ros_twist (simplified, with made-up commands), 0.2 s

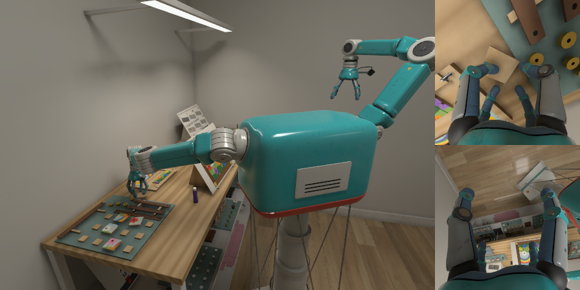R 280 -396 465, 0 0 -100, 0 100 0, 126, tips 0 -73 123, 72 0 123, 0 72 123, -72 0 123. L 433 647 22, -12 7 -99, -94 30 13, 49, tips 0 34 124, 28 0 123, 0 -29 123, -29 0 123. Base. Camera -675 452 654, 92 -20 -35, -23 -97 -4

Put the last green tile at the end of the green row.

right_twist: {linear: {x: 0.000, y: 0.000, z: 0.000}, angular: {x: 0.00, y: 0.00, z: 0.00}}
right_gripper: {position: 0.126}
right_thumb: {thumb_x: 0.000, thumb_y: 0.000, thumb_z: 0.000}
right_index: {index_x: 0.000, index_y: 0.000, index_z: 0.000}
right_middle: {middle_x: 0.000, middle_y: 0.000, middle_z: 0.000}
right_ring: {ring_x: 0.000, ring_y: 0.000, ring_z: 0.000}
left_twist: {linear: {x: 0.000, y: 0.000, z: 0.022}, angular: {x: 0.00, y: 0.00, z: -0.02}}
left_gripper: {position: 0.059}
left_thumb: {thumb_x: 0.000, thumb_y: -0.029, thumb_z: -0.005}
left_index: {index_x: 0.024, index_y: 0.000, index_z: -0.007}
left_middle: {middle_x: 0.000, middle_y: 0.000, middle_z: 0.000}
left_ring: {ring_x: 0.000, ring_y: 0.000, ring_z: 0.000}
cmd_vel: {linear: {x: 0.000, y: 0.000}, angular: {z: 0.00}}
